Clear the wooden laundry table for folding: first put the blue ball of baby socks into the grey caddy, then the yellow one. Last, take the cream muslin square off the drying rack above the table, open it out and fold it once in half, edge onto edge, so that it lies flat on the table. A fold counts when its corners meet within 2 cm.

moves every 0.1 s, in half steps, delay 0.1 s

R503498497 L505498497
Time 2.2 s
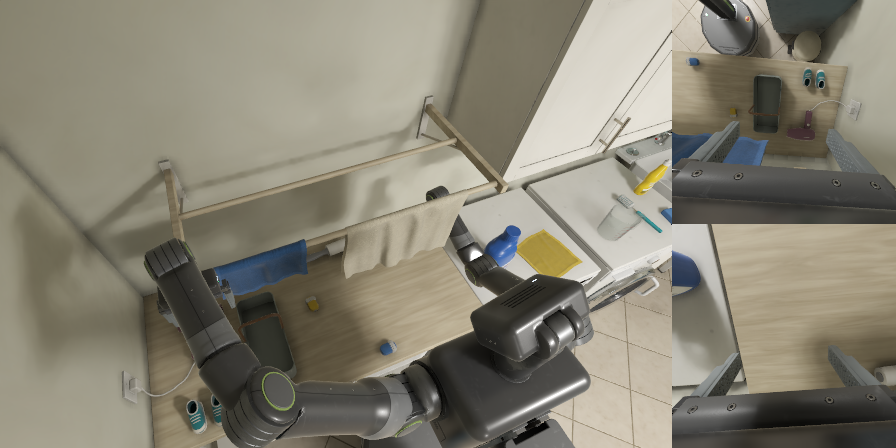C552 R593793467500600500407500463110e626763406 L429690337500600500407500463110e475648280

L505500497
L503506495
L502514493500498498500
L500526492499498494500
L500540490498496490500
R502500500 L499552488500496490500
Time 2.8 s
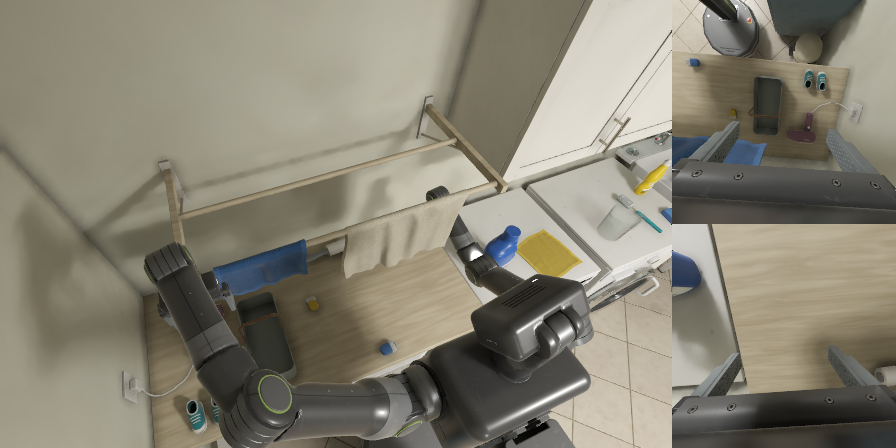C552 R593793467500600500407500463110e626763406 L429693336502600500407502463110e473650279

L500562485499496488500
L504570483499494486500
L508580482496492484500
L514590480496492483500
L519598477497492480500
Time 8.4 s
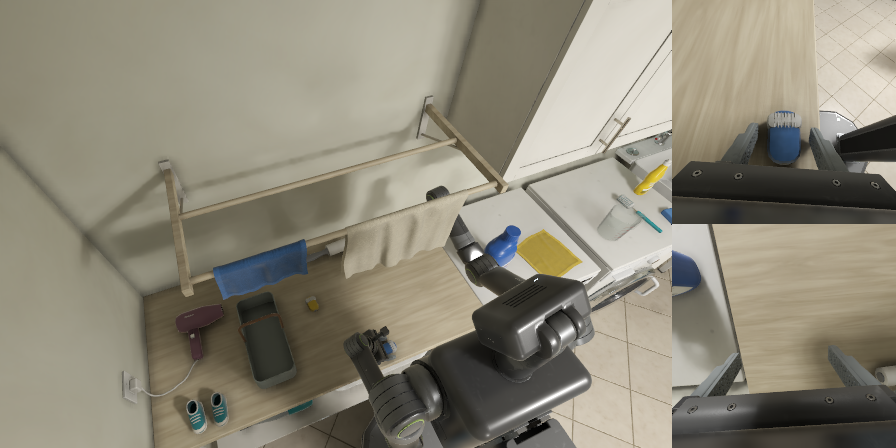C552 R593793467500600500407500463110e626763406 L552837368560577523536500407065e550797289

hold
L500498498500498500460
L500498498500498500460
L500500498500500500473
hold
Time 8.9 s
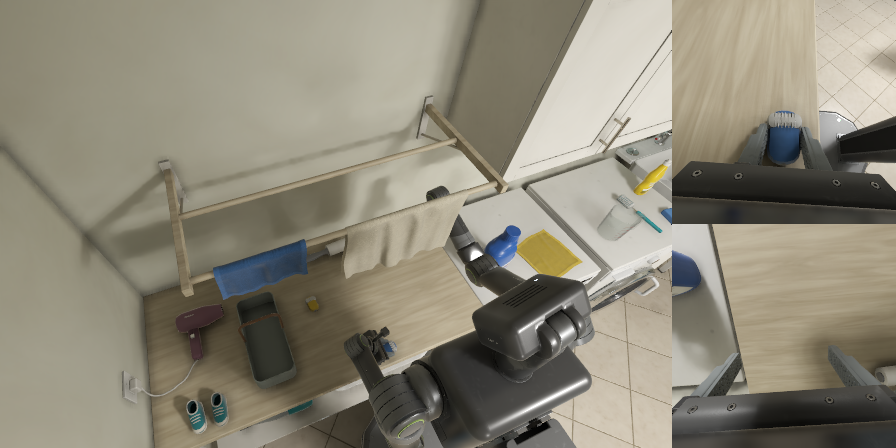C552 R593793467500600500407500463110e626763406 L552837367560577523536500407040e551797288

hold
hold
hold
L500496498500502502500
L491482496503510505496
L480464495504518509500
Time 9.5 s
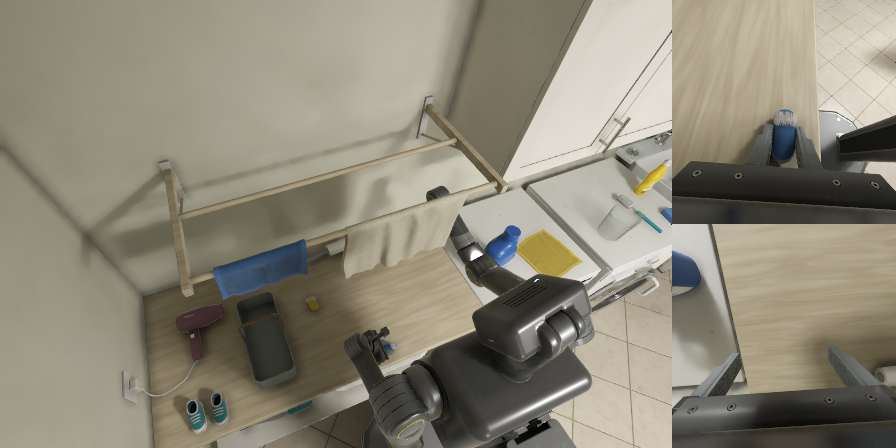C552 R593793467500600500407500463110e626763406 L552837367560577523536499407027e551797288

L465450492505528513500
L452446489508536516500
L441454488515536517500
L433468488518536516500
L425480488518538516500
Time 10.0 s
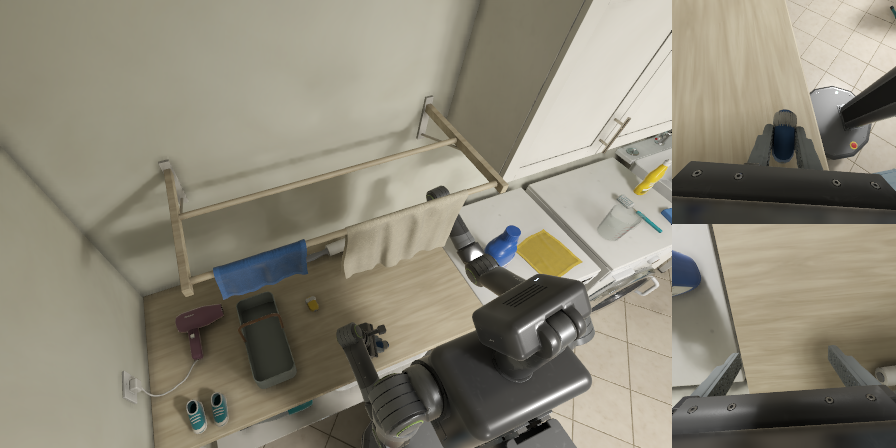C552 R593793467500600500407500463110e626763406 L541825366554583514509511401026e540798293

L418490487519538518500
L418494486517538520500
L418494487514540523500
L417494488513540526500
L417494490513540526500
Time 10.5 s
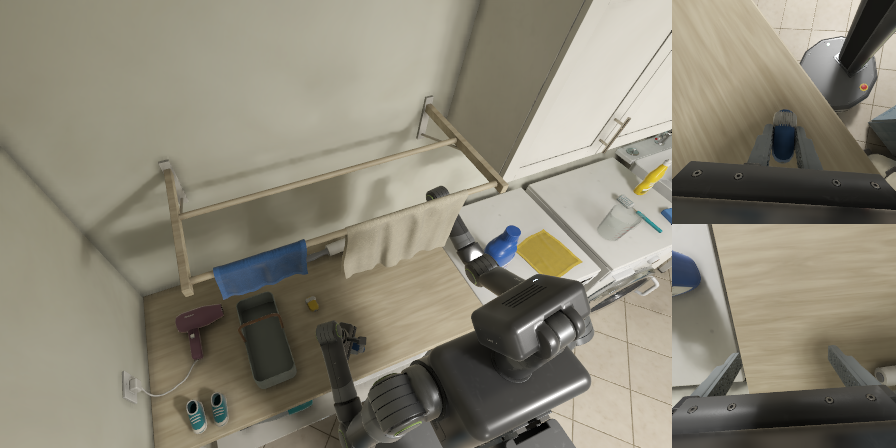C552 R593793467500600500407500463110e626763406 L518821363542590510468525408026e516796291

L416488492510540524500
L414480495508538525500
L413472497508536523500
L412466502505534521500
L410460504503532522500
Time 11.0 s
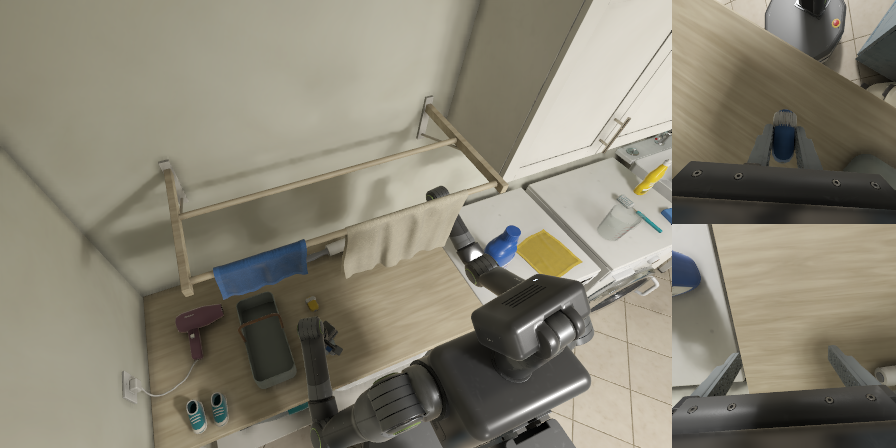C552 R593793467500600500407500463110e626763406 L494817361523597507432521430026e496789290

L410458502503530520500
L408464494498528517500
L408472486494524516500
L407482476493518514500
L409492467496514509500
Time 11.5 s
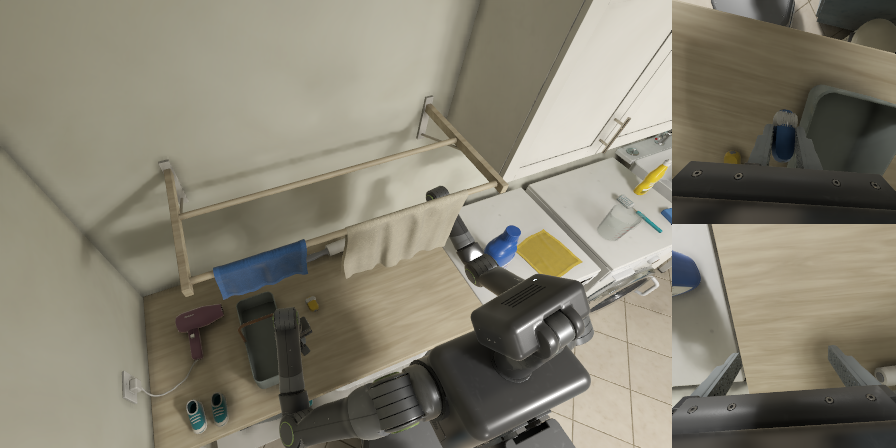C552 R593793467500600500407500463110e626763406 L467808361507600502412507452026e477776291

L413500466500512506500
L420510469501510506500
L435534481501506506500
L454556497501504504500
L471568509
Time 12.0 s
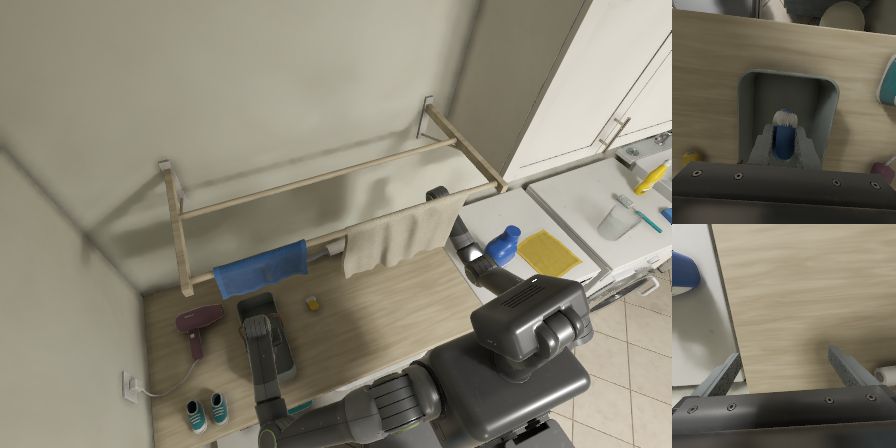C552 R592793467500600500407500463110e626763406 L444811354501600500408501462026e468766285

L485572514
L495564512500500502500
L501550506
L504538501
L504530499500500500530
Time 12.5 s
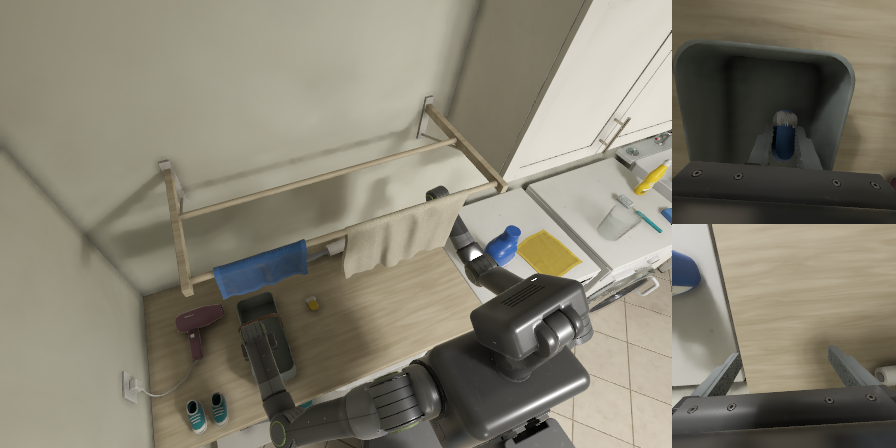C552 R593793467500600500407500463110e626763406 L438827356501600500407500463026e473773291

L504516499
hold
hold
hold
L502502500
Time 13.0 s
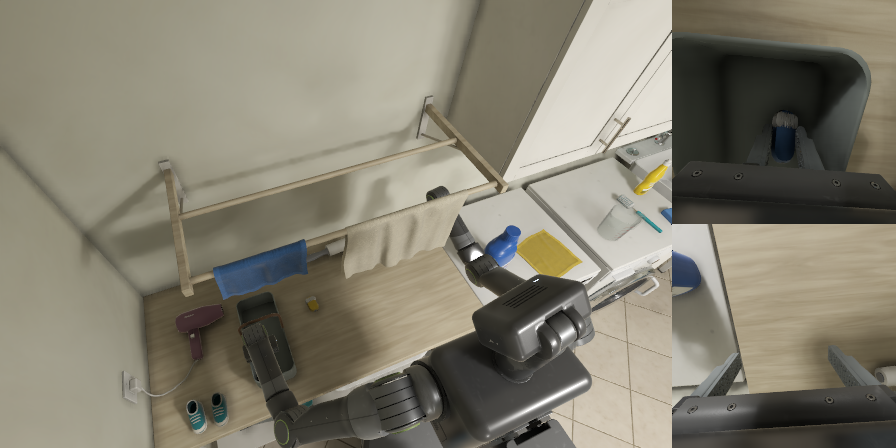C552 R593793467500600500407500463110e626763406 L439833356500600500407500463035e475775293

hold
hold
hold
hold
L501498498
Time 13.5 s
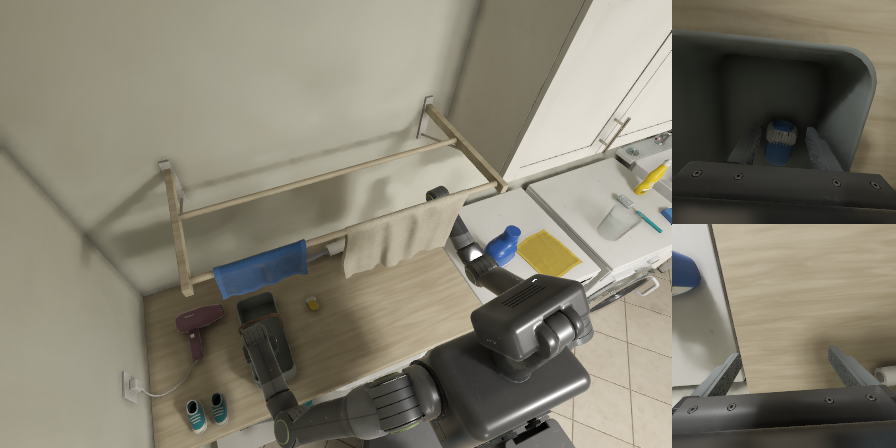C552 R593793467500600500407500463110e626763406 L439833357501600500407500463056e475775292

hold
hold
hold
hold
L504496499
L505494497
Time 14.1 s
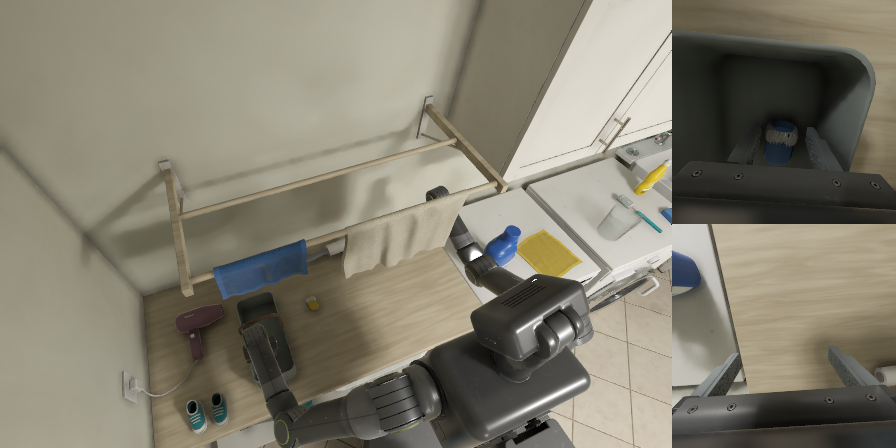C552 R593793467500600500407500463110e626763406 L439833356501600500407500463056e475775292

hold
hold
hold
L507478496
L515454492
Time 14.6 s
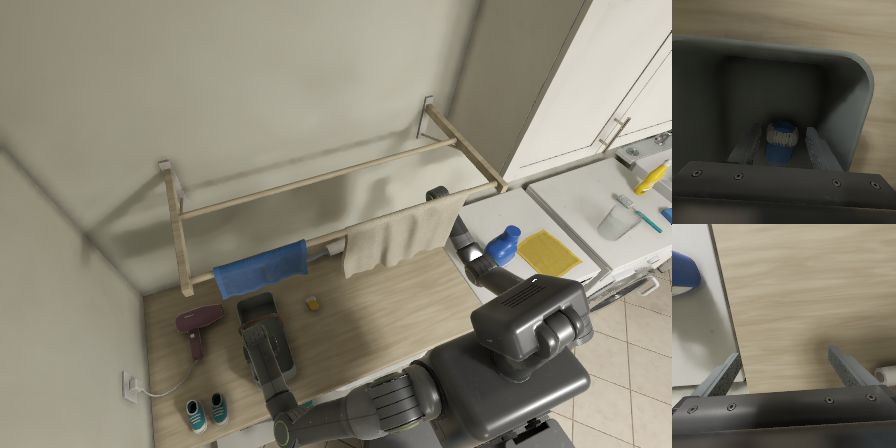C552 R593793467500600500407500463110e626763406 L439832356501600500407501463056e475775292

L520430489
L526418487
L535420491
L548432500500500500500
L564454515
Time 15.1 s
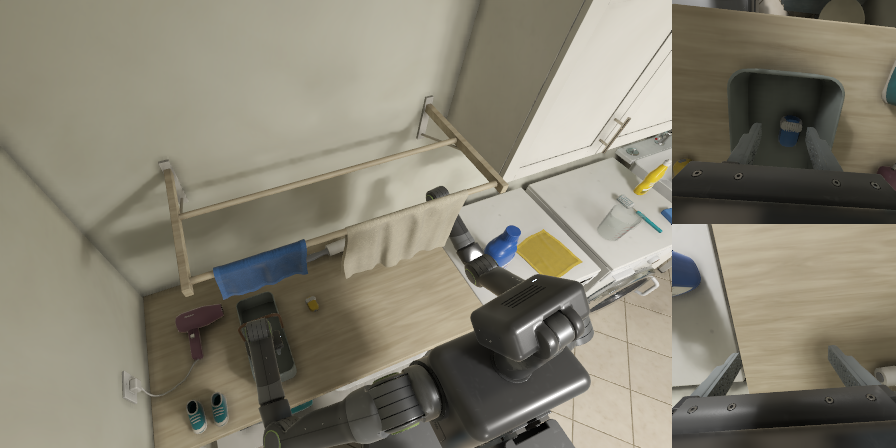C552 R593793467500600500407500463110e626763406 L446813354500600500407500463056e470769285

L578474530
L588488540504500499500
L593496543508500498500
L590500547514500497500
L582502556516502496500
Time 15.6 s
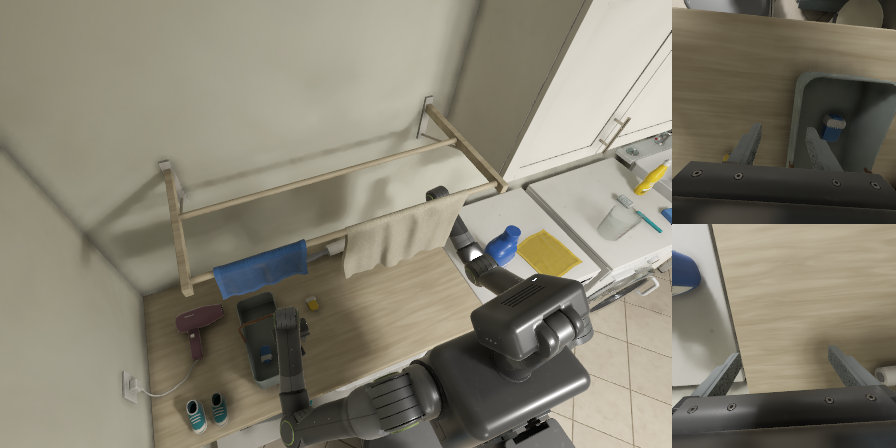C552 R593793467500600500407500463110e626763406 L469808364501600504407502463056e479778292

L565506568514506497500
L549510580510508500500
L530516587501508504500
L517520591493508506507
L502522588484506504500
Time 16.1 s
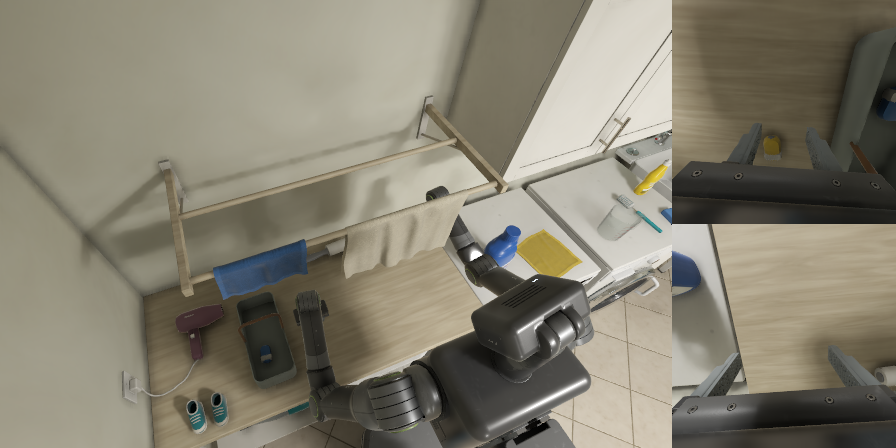C552 R593793467500600500407500463110e626763406 L482812385501599511405505469056e496788311

L488526583480504503512
L480526577486502501500
L478524567496500501506
L480518550
L485512533
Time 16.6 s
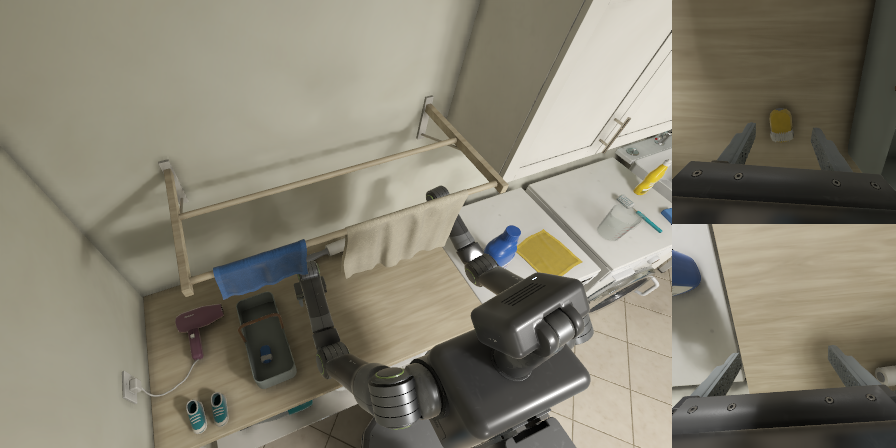C552 R593793467500600500407500463110e626763406 L479818406500600499404500471070e501780337

L493504514
hold
hold
L500498498500500500500
hold
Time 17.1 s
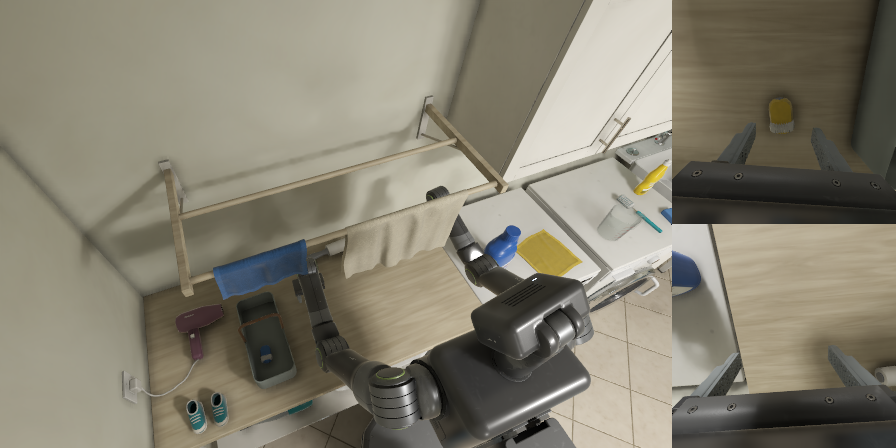C552 R593793467500600500407500463110e626763406 L477820411500600500404500471070e500777341

hold
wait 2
L501498496
L499500496
hold
L501498498
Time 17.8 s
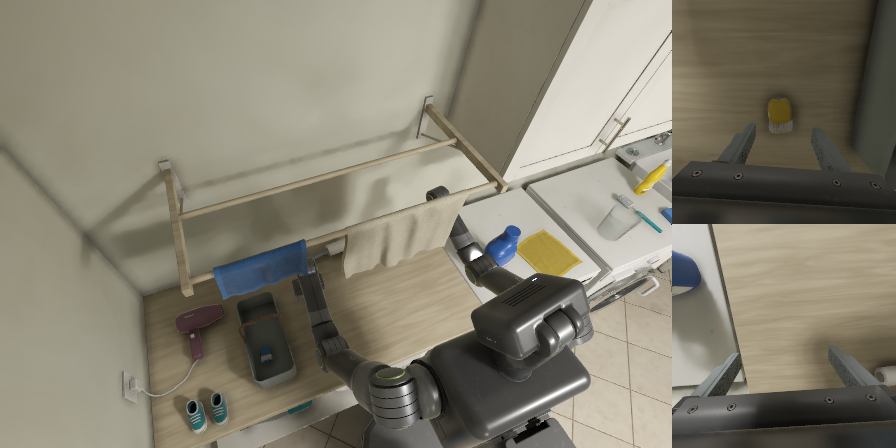C552 R593793467500600500407500463110e626763406 L477820411500600500404500471070e500777341

hold
hold
L505514497500492500497
L507530496500484500494
L507540496500482500500
L508544498500484500500
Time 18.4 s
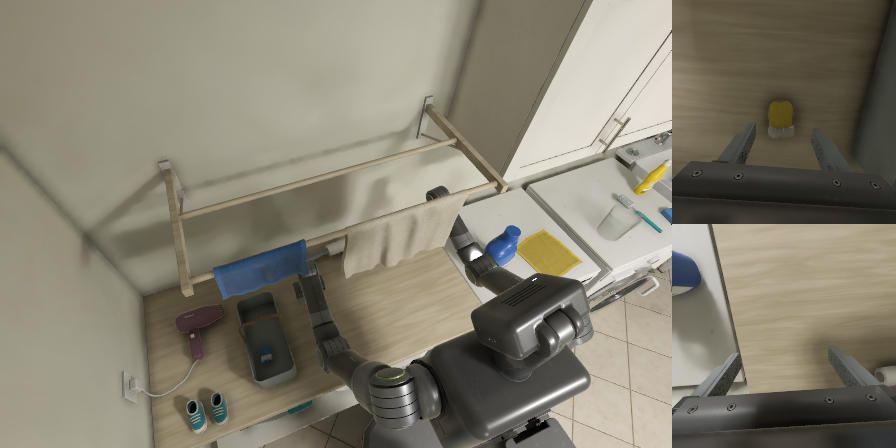C552 R593793467500600500407500463110e626763406 L478825411500600500407500464070e501777341

L505546497500490500500
L503542497
L503534497
L501524498
L501512496
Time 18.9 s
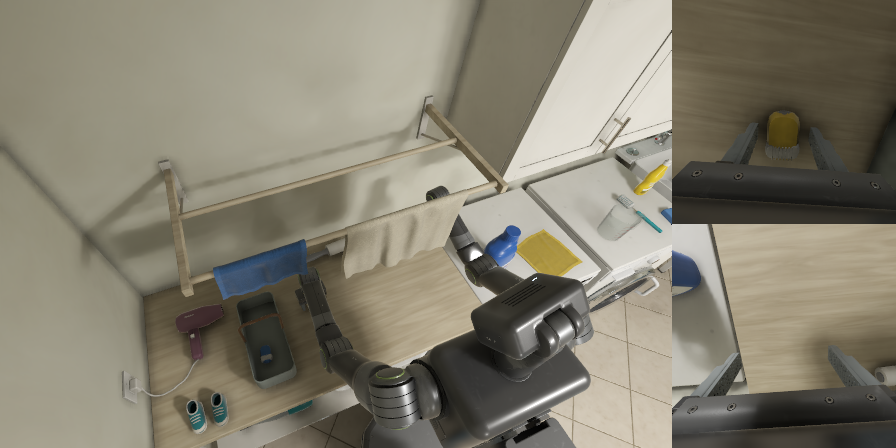C552 R593793467500600500407500463110e626763406 L478837411500600499409500458064e503778341

hold
hold
L501498498500498500460
L501498498500498500460
L502496500500500500460
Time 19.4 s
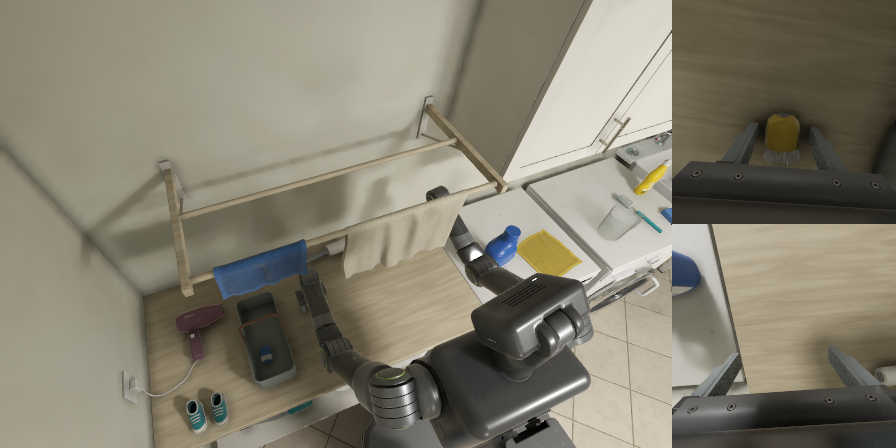C552 R593793467500600500407500463110e626763406 L478838410500600500410500457064e504778341

hold
L501498498
L501498496502500500472
hold
hold
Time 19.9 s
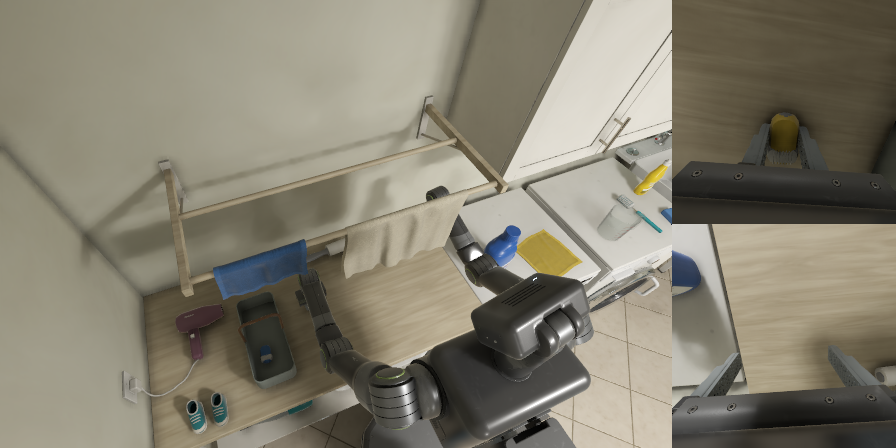C552 R593793467500600500407500463110e626763406 L478838410501600500409501457031e504779341

hold
hold
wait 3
L504478493
L505454486
L507434478
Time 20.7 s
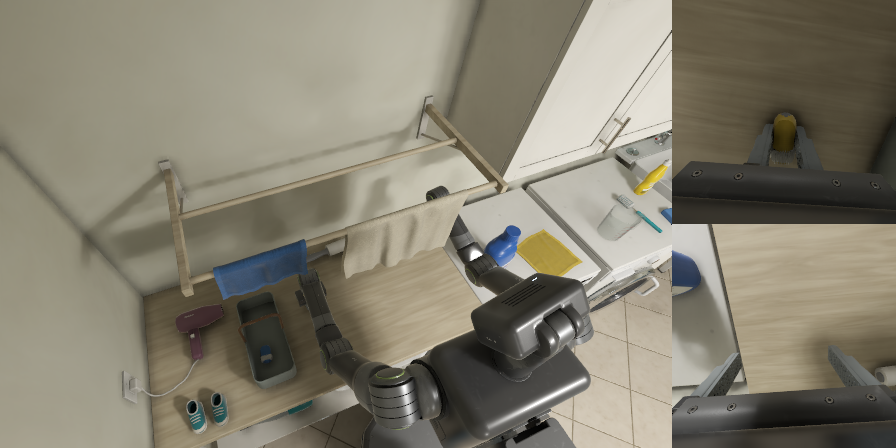C552 R593793467500600500407500463110e626763406 L479836410501600500409501458027e503779340

L509422469
L510422456498502500500
L511430444500502500500
L512444433512502499500
L512456423522504499500
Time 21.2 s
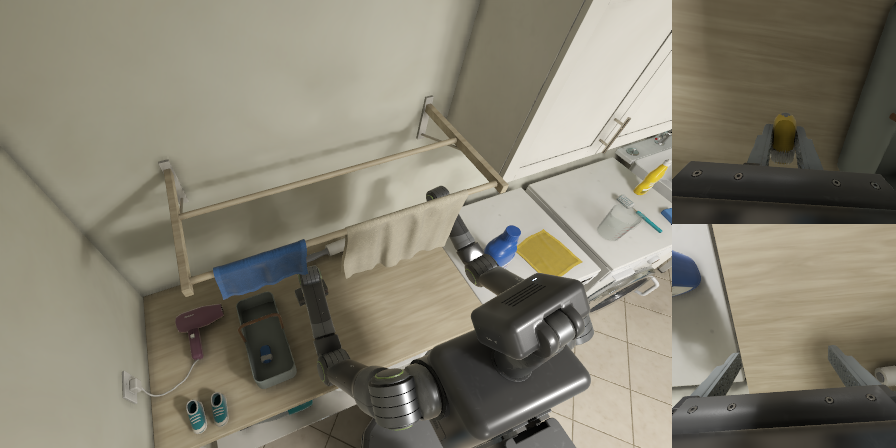C552 R593793467500600500407500463110e626763406 L481817400500600501409500458027e501783332

L508466416519506495500
R501496496 L500472411513506495500
L485480415503504497500
L468486421495502497500
L448490431487502499500
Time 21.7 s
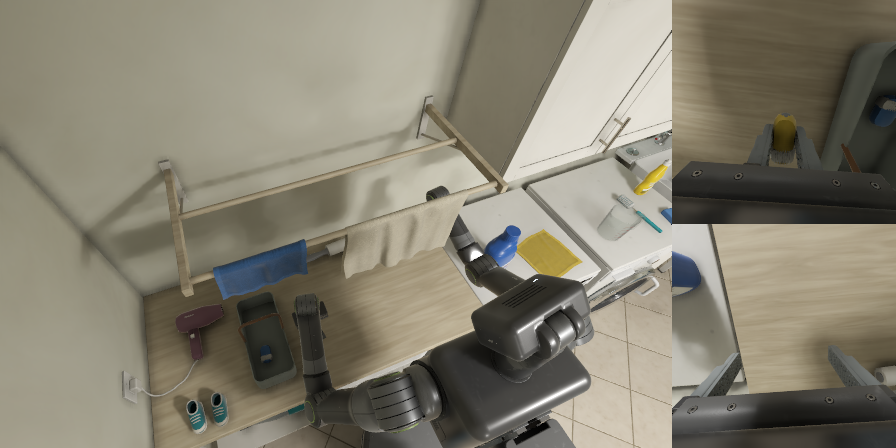C552 R593793467500600500407500463110e626763406 L481808380502599515408508463027e492786305

L432494435484502504500
L422496437484500504500
L417500440484500504500
L421506448490500502500
L433516453
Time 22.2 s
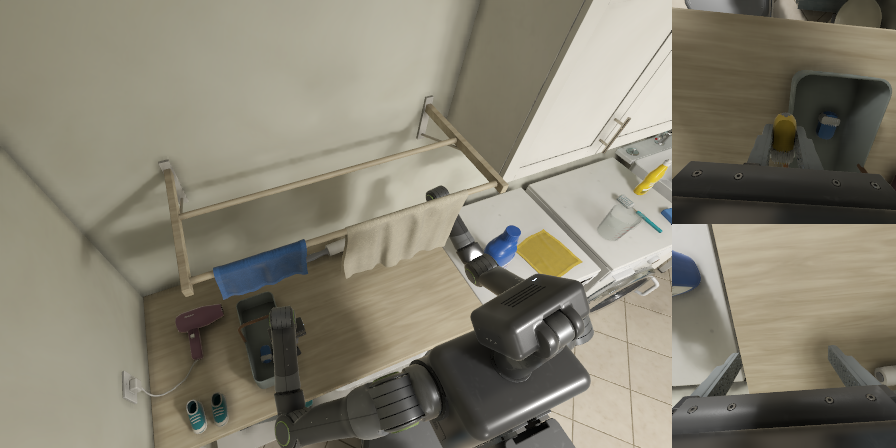C552 R593793467500600500407500463110e626763406 L461807360501600502407501463027e474774290

L457538461
L479560472500500502500
L497574480
L507578486
L510568491
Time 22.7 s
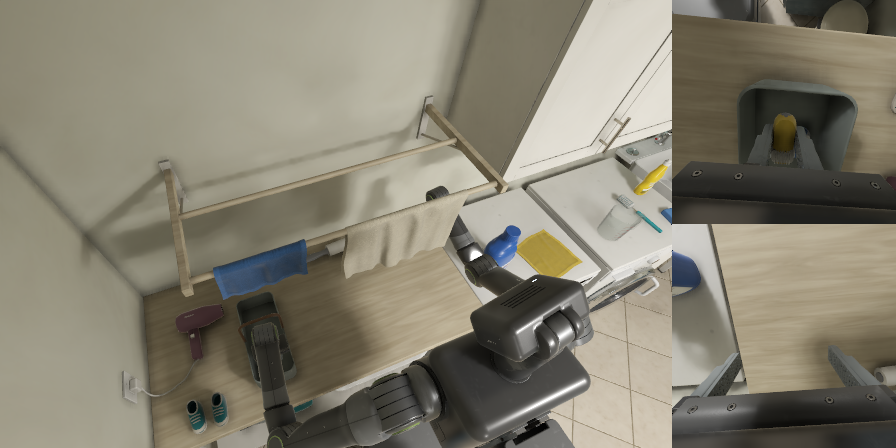C552 R593793467500600500407500463110e626763406 L450820351501600500407501463027e473772282

L507552496
L503538497
L501530498500500500525
L504516499
hold
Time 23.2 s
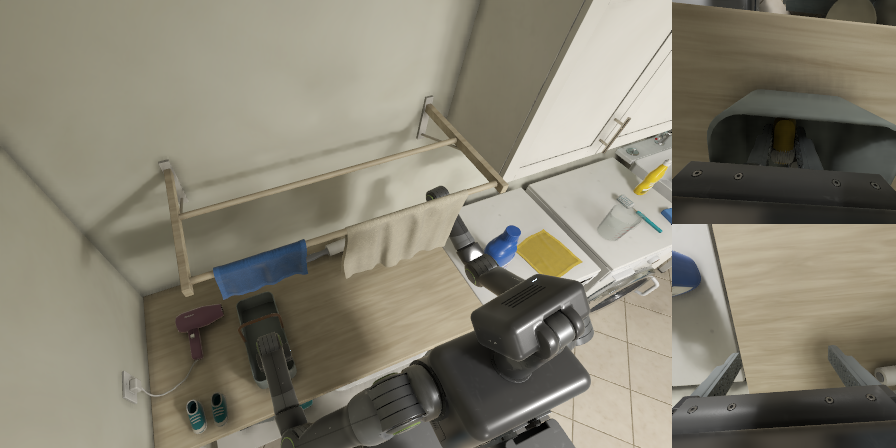C552 R593793467500600500407500463110e626763406 L451835350501600500407501463027e480778282

L502496500500500502500
hold
hold
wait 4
L504498501
hold
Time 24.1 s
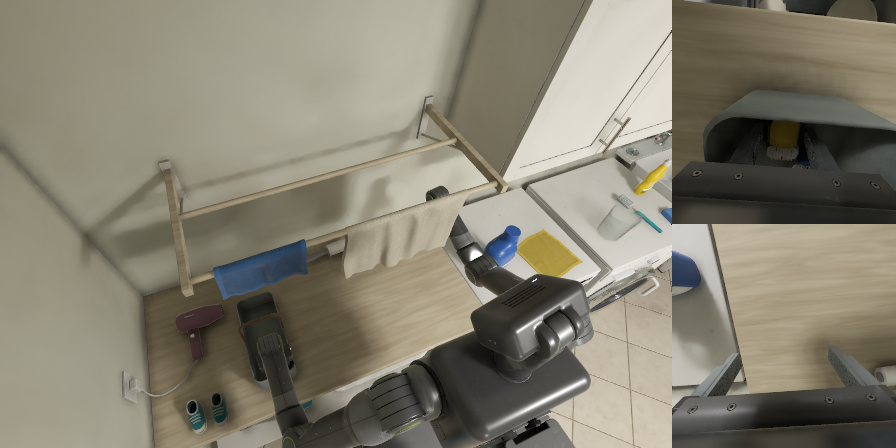C552 R593793467500600500407500463110e626763406 L451835350500600500407500463052e481779282

hold
hold
R500510498506498507500 L500474500
R493524498510498516493 L496448501
R488534495516496523500 L497422503
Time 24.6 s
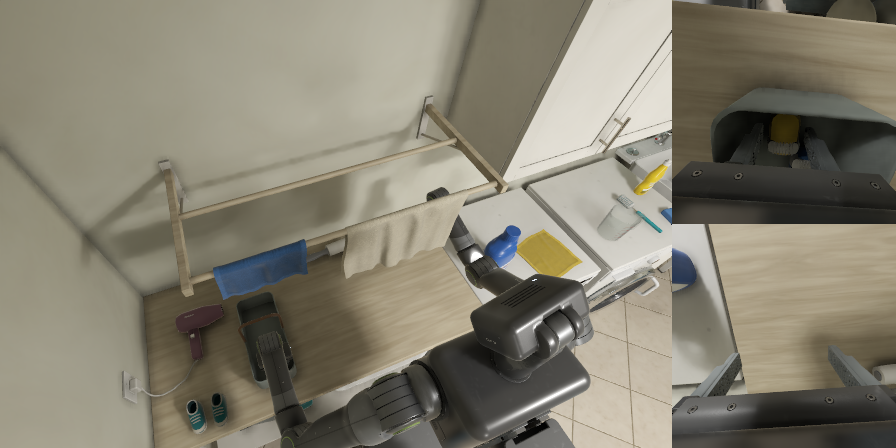C552 R592794467497600503407498463110e626764405 L450831351500600500407500463052e480778282

R485540491520494530486 L501402506
R481540482521494536500 L520398515504502499500
R477534475524492539494 L542406529511508495500
R477524467525492541500 L567438543527514491500
R480512460521492542494 L585472553542518485500
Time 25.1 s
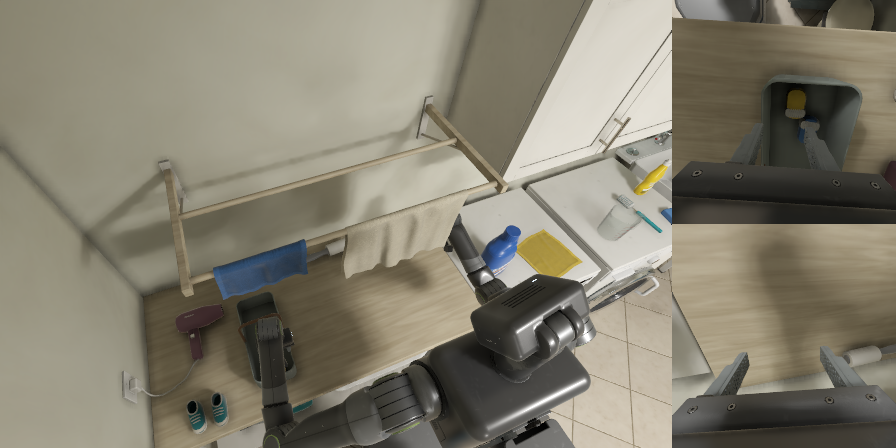C552 R586805462465591521414478454090e636779392 L456807356502600507406504467052e470769282

R480500452519490543500 L594486555551516481500
R480490443518490545493 L596484552553512481497
R482482436514490546500 L596476546552508477500
R483474432509488545492 L599468539550504469496
R479464431505482544500 L602462528540506461500
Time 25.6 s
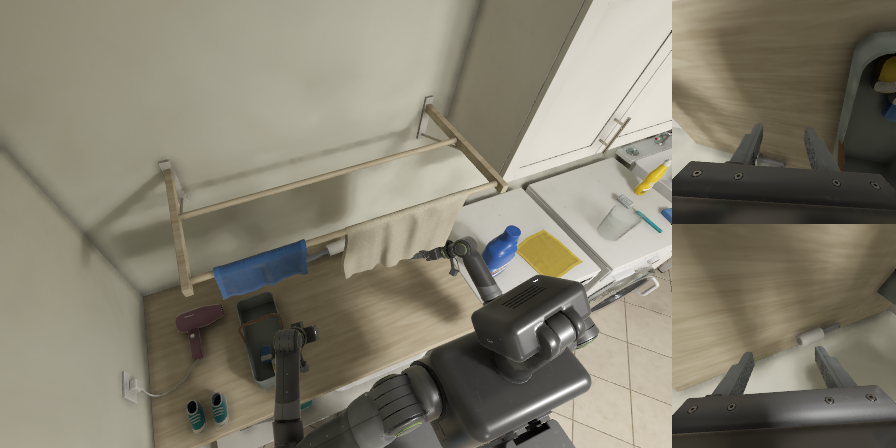C552 R580803447429564530433453442070e649791371 L482801370523584549407533487052e475771273

R477460432500478541495 L603460517530510455500
R476456436498474540500 L600460512523518453500
R479452439498470540494 L591458508523524453497
R484446444502470539500 L578454507527528458500
R491442449506472540496 L566450508532528463500
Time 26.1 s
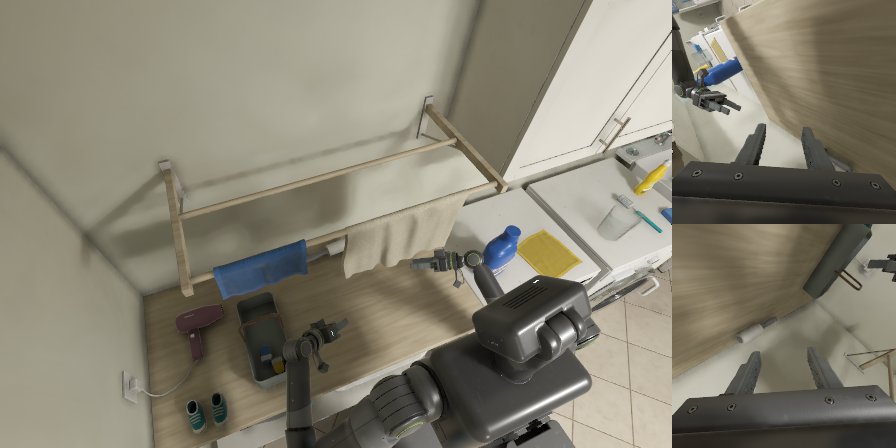C552 R573791430406532510471435430058e655794361 L508790374561551560429569514045e483777269

R498440453508476541500 L552446510539524466500
R506440459511478543496 L540446511541520467500
R514438466511480543500 L526446512546516470500
R520440474511484545497 L514444515548512471497
R528444481512490547500 L502444518548506471500
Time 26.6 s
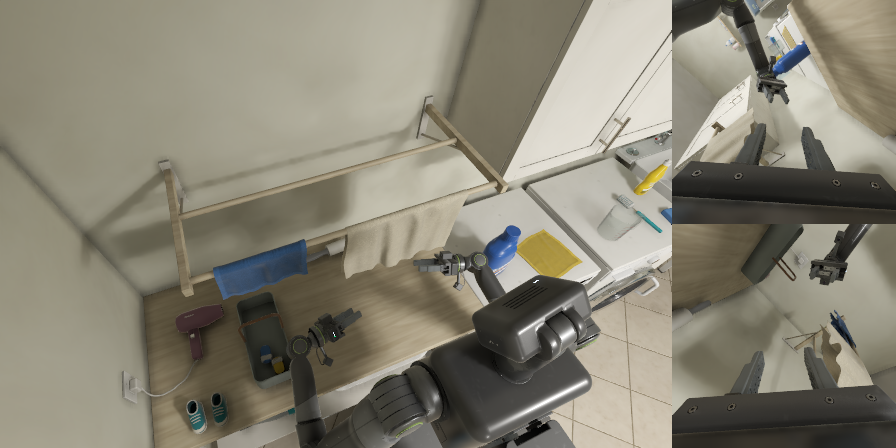C552 R573776419400497492508437423050e658794359 L519777377582509557456574551045e491784275

R536446489512494547497 L492448518549500473500
R543450498512498547500 L484450517549494473500
R549456504512504547500 L475452517549490473500
R554462511509508545500 L468454518547486474500
R556470519507512544496 L464460519545482474500
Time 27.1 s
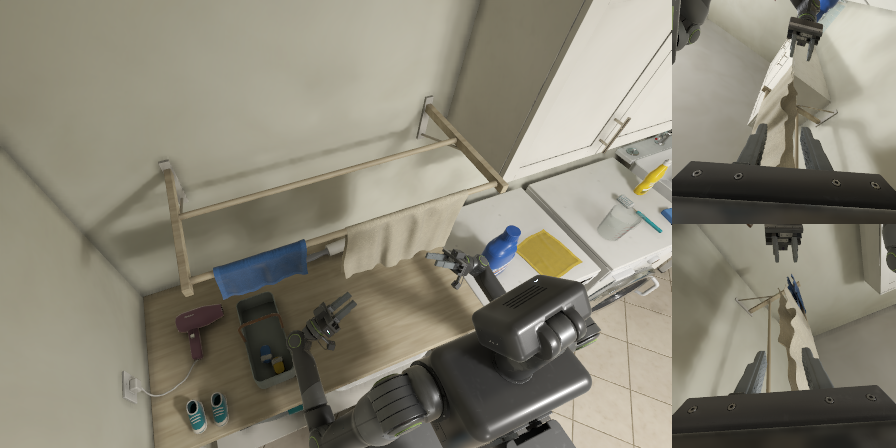C552 R585761418413452486536459416044e661794359 L514761383576457550473549583042e497789285

R553478522505514538500 L463468518539480476500
R546486519501514531500 L465476515534480479500
R534490514501512522500 L473482509525484485500
R523494509501508514500 L483490504514490490500
R513496503500504508500 L492494500507496494500
